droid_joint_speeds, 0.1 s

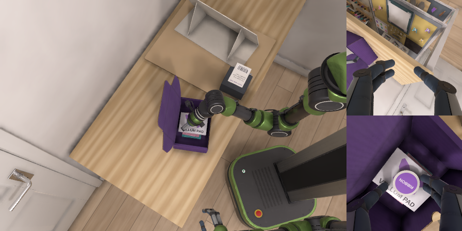R joints 23 -1 126 21 -89 139, 465 -356 860, 5 -14 -99, -93 -36 1, 70, tips 0 -43 145, 12 41 147, -12 47 147. L joints -8 0 116 2 -83 -96, 534 57 850, 25 -71 -66, 53 67 -52, 40, tips 0 29 146, 12 -28 146, -12 -28 146. Torso joints 555. Base. Camera 657 26 2144, -8 -32 -94, -97 26 0

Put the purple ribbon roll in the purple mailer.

[-0.01, 0.19, 0.21, 0.00, -0.38, 0.15, 0.43, 0.000, 0.000, 0.000, 0.000, 0.000, 0.000, 0.000, -0.009, 0.002, 0.00, 0.00, 0.00, 0.00, 0.00, 0.00, 0.68, 0.000, 0.000, 0.000, 0.000, 0.000, 0.000, 0.000, 0.000, 0.000, 0.000, 0.000, 0.000, 0.00]
